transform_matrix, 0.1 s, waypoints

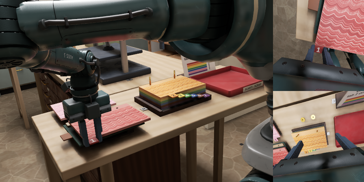R 504 -186 207, 1 -1 -100, -15 -99 0, 110. L 331 322 60, 0 0 -100, -15 -99 0, 26. Base. Camera -252 615 423, 74 -58 -35, -64 -77 -8
right matrix: 0.989 -0.148 0.014 0.504 -0.148 -0.989 -0.006 -0.186 0.014 0.003 -1.000 0.207; gripper: 0.110
left matrix: 0.989 -0.146 -0.003 0.331 -0.146 -0.989 -0.002 0.322 -0.002 0.003 -1.000 0.060; gripper: 0.026
base: 0.000 0.000 0.000

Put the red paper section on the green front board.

right matrix: 0.990 -0.140 0.017 0.505 -0.140 -0.990 -0.005 -0.186 0.018 0.003 -1.000 0.206
left matrix: 0.989 -0.145 -0.004 0.330 -0.145 -0.989 0.001 0.332 -0.004 0.000 -1.000 0.043; gripper: 0.000
base: 0.000 0.000 -0.001
